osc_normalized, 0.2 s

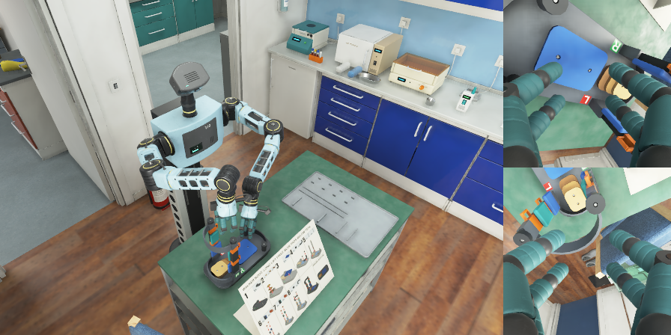R 573 -262 379, -4 -9 -100, 90 -43 1, 40, tips 19 -28 131, 19 28 131, -19 28 131, -19 -28 131. L 527 -107 141, 24 -39 -89, 46 -76 46, 41, tips 19 27 132, 19 -30 131, -19 -31 131, -19 27 131. Base. Camera 1158 -712 1314, -52 53 -67, 71 70 -1

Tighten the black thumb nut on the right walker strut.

[-0.161, 0.007, 0.218, 0.000, 0.000, 0.000, 0.28, 0.000, 0.000, 0.000, 0.000, 0.000, 0.000, 0.000, 0.000, 0.000, 0.000, 0.000, 0.000, -0.074, 0.154, 0.230, 0.000, 0.000, 0.000, 0.29, 0.000, 0.000, 0.000, 0.000, 0.000, 0.000, 0.000, 0.008, 0.003, 0.000, 0.000, 0.000, 0.000, 0.000, 0.000]
